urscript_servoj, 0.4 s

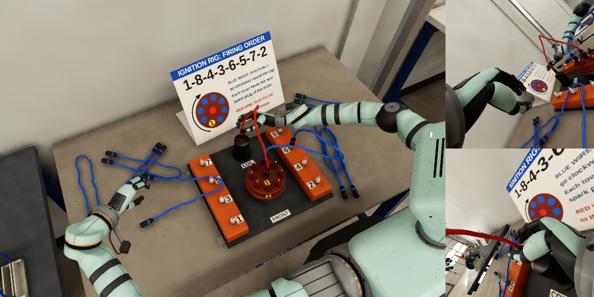R joints 79 24 -88 54 27 32 140, 606 109 168, -26 97 4, 94 26 -20, 25, tips 12 21 104, 20 57 105, 5 59 105. L joints 13 79 7 72 -59 84 83, 472 487 258, 36 -48 -80, -51 61 -60, 22, tips 12 -22 104, 20 -56 105, 6 -57 105. Torso joints 259. Base. Camera 5 449 1052, 52 -23 -83, -44 -90 -3
servoj([1.3768, 0.4213, -1.5423, 0.9496, 0.4780, 0.5608, 2.4381]) # right
rq_move(177) # right
set_thumb([0.012, 0.021, 0.104]) # right
set_index([0.020, 0.057, 0.105]) # right
set_middle([0.005, 0.059, 0.105]) # right
servoj([0.2185, 1.3826, 0.1296, 1.2558, -1.0343, 1.4724, 1.4458]) # left
rq_move(185) # left
set_thumb([0.012, -0.022, 0.104]) # left
set_index([0.020, -0.056, 0.105]) # left
set_middle([0.006, -0.057, 0.105]) # left
set_torso([0.259])
set_base([0.000, 0.000, 0.0000])

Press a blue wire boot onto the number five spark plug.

servoj([1.3708, 0.4503, -1.5457, 0.9592, 0.4696, 0.5826, 2.4341]) # right
rq_move(185) # right
set_thumb([0.012, 0.022, 0.104]) # right
set_middle([0.005, 0.057, 0.105]) # right
servoj([0.2190, 1.3817, 0.1287, 1.2567, -1.0347, 1.4714, 1.4460]) # left
set_index([0.020, -0.057, 0.105]) # left
set_base([0.000, 0.000, 0.0002])
